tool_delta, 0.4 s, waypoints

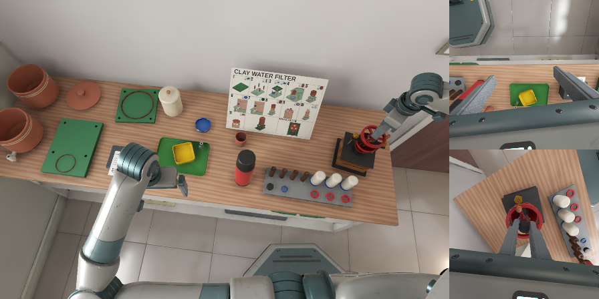R 547 891 454, 0 100 0, -69 0 -73, 22. L -190 833 221, 0 100 0, -100 0 -1, 128. Base. Camera 1827, 0 92 40, 100 0 0

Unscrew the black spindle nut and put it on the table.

R499499501501500488478 L500500499 B500500500
